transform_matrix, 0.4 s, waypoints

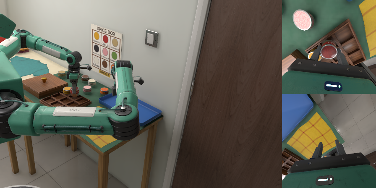R 567 -200 178, -1 0 -100, -27 -96 1, 44. L 527 262 73, -1 -1 -100, -49 -87 1, 53. Camera -32 -1078 814, 56 69 -46, 80 -59 10
right matrix: 0.962 -0.273 -0.005 0.567 -0.273 -0.962 -0.004 -0.200 -0.004 0.005 -1.000 0.178; gripper: 0.044
left matrix: 0.874 -0.486 -0.007 0.527 -0.486 -0.874 -0.006 0.262 -0.003 0.009 -1.000 0.073; gripper: 0.053

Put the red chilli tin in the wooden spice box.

right matrix: 0.962 -0.273 -0.005 0.567 -0.273 -0.962 -0.004 -0.200 -0.004 0.006 -1.000 0.178
left matrix: 0.874 -0.486 -0.007 0.527 -0.486 -0.874 -0.006 0.261 -0.003 0.008 -1.000 0.053; gripper: 0.043
